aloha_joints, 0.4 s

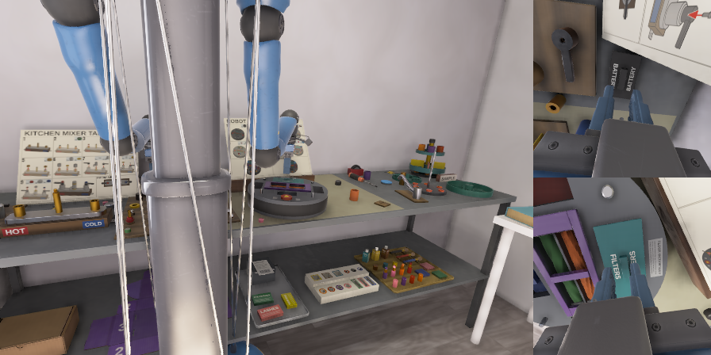R joints 37 5 109 0 -112 -103, 384 -446 123, 3 -2 -100, 91 -40 4, 23. L joints -13 20 81 0 -101 99, 544 107 81, -1 0 -100, 100 -6 -1, 24. Torso joints 766. Base. Camera -702 27 422, 91 -32 -28, -32 -95 4
[-0.227, 0.348, 1.409, 0.002, -1.765, 1.734, 0.25, 0.647, 0.082, 1.905, 0.000, -1.949, -1.803, 0.25, 0.766, 0.000, 0.000, 0.000]

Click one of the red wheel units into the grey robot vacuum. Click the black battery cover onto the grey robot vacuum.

[-0.230, 0.344, 1.310, 0.002, -1.660, 1.736, 0.25, 0.401, -0.051, 2.077, -0.001, -1.949, -1.622, 0.29, 0.766, 0.000, 0.000, 0.000]
